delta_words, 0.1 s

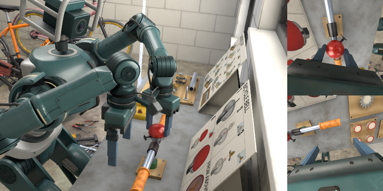R -28 472 687, 0 100 0, -23 0 -97, 110. L 80 540 894, 1 100 0, -81 1 59, 55. Base. Camera 656, 3 43 90, 100 -6 0

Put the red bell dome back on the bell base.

R right 0 L cw 3 close 10 B500500500
